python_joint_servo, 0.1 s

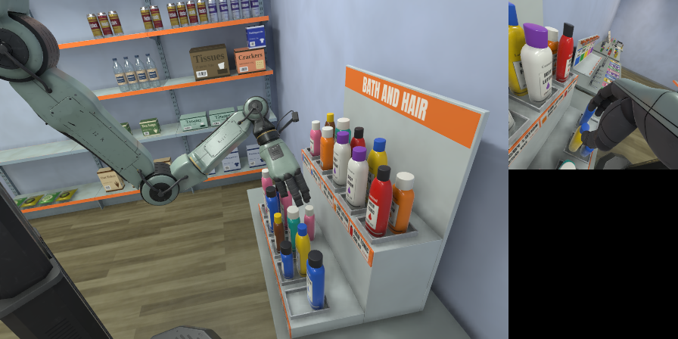R joints 27 18 102 -44 -110 89, 480 -363 295, 18 -19 -97, -65 -76 2, 45, tips 20 24 148, 31 88 150, 8 88 150, -13 48 80. Torso joints 840. Base. Camera -33 -722 748, 60 62 -50, 66 -74 -12
arm.servo_j([0.469, 0.313, 1.786, -0.763, -1.913, 1.561])
arm.gripper.move(0.045)
arm.move_thumb(0.020, 0.024, 0.148)
arm.move_index(0.031, 0.088, 0.150)
arm.move_middle(0.008, 0.088, 0.150)
arm.move_ring(-0.013, 0.048, 0.080)
torso.move(0.840)
base.move(0.000, 0.000, 0.000)

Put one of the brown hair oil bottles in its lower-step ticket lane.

arm.servo_j([0.398, 0.254, 1.774, -0.746, -1.907, 1.670])
arm.move_thumb(0.019, 0.024, 0.148)
base.move(0.000, 0.000, -0.001)
